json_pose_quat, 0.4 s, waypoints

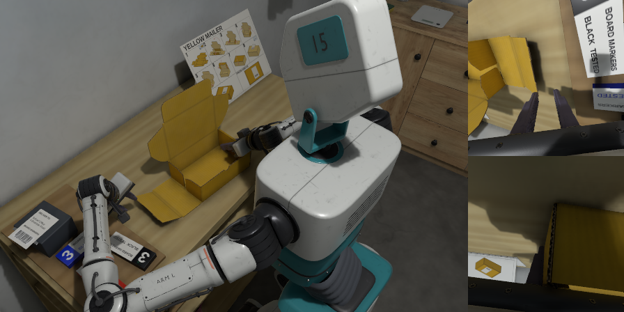R 521 -158 24, 77 -1 -64, 1 100 0, 9. L 528 263 67, 31 -42 -85, 1 90 -44, 34. Base. Camera -229 599 1025, 49 -52 -70, -73 -69 0
{"right": {"position": [0.521, -0.158, 0.024], "rotation": [0.427, 0.005, 0.904, -0.002], "gripper": 0.009}, "left": {"position": [0.528, 0.263, 0.067], "rotation": [0.154, -0.033, 0.962, -0.225], "gripper": 0.034}, "base": [0.000, 0.000, 0.000]}

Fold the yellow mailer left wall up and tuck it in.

{"right": {"position": [0.522, -0.159, 0.021], "rotation": [0.440, 0.006, 0.898, -0.004], "gripper": 0.000}, "left": {"position": [0.530, 0.223, 0.021], "rotation": [0.199, -0.060, 0.933, -0.294], "gripper": 0.012}}
